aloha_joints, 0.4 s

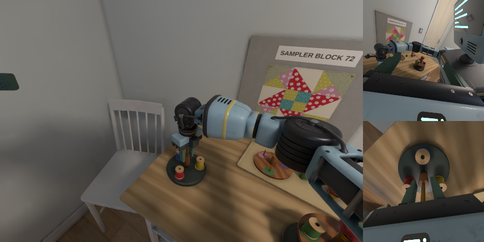R joints 110 19 -90 64 -93 86 17, 620 -135 879, -1 1 -100, 47 -88 -1, 35. L joints 80 45 -7 120 -49 70 -12, 374 163 1277, -5 -100 -7, -99 4 12, 110. Torso joints 412. Base. Camera 198 -19 1338, 81 -18 -55, -22 -98 0
[1.398, 0.779, -0.123, 2.086, -0.863, 1.220, -0.208, 1.00, 1.928, 0.333, -1.576, 1.115, -1.624, 1.496, 0.291, 0.32, 0.412, 0.000, 0.000, 0.000]

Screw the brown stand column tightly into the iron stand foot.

[1.398, 0.779, -0.123, 2.086, -0.863, 1.220, -0.208, 1.00, 1.932, 0.325, -1.585, 1.106, -1.622, 1.503, -0.650, 0.32, 0.412, 0.000, 0.000, 0.000]
